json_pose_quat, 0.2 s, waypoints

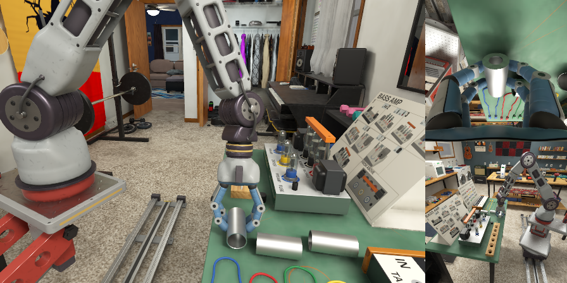R 413 -437 30, -24 -11 -97, 40 -92 0, 34, tips 18 -25 146, 18 25 146, -18 25 146, -18 -25 146. Camera -29 -609 391, 83 44 -34, 47 -88 1
{"arm": {"position": [0.413, -0.437, 0.030], "rotation": [0.028, 0.970, 0.203, -0.129], "gripper": 0.034, "thumb": [0.018, -0.025, 0.146], "index": [0.018, 0.025, 0.146], "middle": [-0.018, 0.025, 0.146], "ring": [-0.018, -0.025, 0.146]}}

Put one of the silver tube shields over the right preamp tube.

{"arm": {"position": [0.413, -0.437, 0.043], "rotation": [0.028, 0.970, 0.203, -0.128], "gripper": 0.019, "thumb": [0.018, -0.002, 0.136], "index": [0.018, -0.008, 0.131], "middle": [-0.018, -0.010, 0.130], "ring": [-0.018, 0.010, 0.130]}}
